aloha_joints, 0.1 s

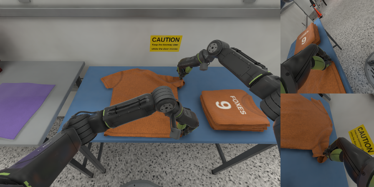R joints 77 36 -72 56 97 -61 -46, 648 -233 819, 8 -5 -100, 54 84 0, 0, tips 13 52 122, 23 50 126, 3 48 124, -12 47 121, -28 49 109. L joints 54 0 -68 97 57 -75 -5, 342 -178 780, 0 0 -100, -4 100 0, 0, tips 16 -40 125, 22 -52 126, 2 -47 124, -13 -47 122, -27 -49 110. Torso joints 302. Base. Head 0 47. Camera 103 -2 1271, 68 0 -73, 0 -100 0
[0.938, -0.001, -1.188, 1.694, 0.993, -1.310, -0.089, 0.00, 0.016, -0.040, 0.125, 0.022, -0.052, 0.126, 0.002, -0.047, 0.124, -0.013, -0.047, 0.122, -0.027, -0.049, 0.110, 1.349, 0.632, -1.258, 0.985, 1.694, -1.072, -0.799, 0.00, 0.013, 0.052, 0.122, 0.023, 0.050, 0.126, 0.003, 0.048, 0.124, -0.012, 0.047, 0.121, -0.028, 0.049, 0.109, 0.302, 0.000, 0.000, 0.000, 0.002, 0.819]

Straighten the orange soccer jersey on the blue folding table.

[0.938, -0.001, -1.188, 1.694, 0.993, -1.311, -0.089, 0.00, 0.021, -0.079, 0.102, 0.018, -0.026, 0.113, 0.005, -0.038, 0.120, -0.013, -0.047, 0.122, -0.027, -0.049, 0.109, 1.330, 0.659, -1.266, 1.044, 1.679, -1.051, -0.730, 0.00, 0.017, 0.063, 0.117, 0.020, 0.038, 0.120, 0.005, 0.044, 0.123, -0.012, 0.047, 0.121, -0.028, 0.049, 0.109, 0.302, 0.000, 0.000, 0.000, 0.000, 0.820]
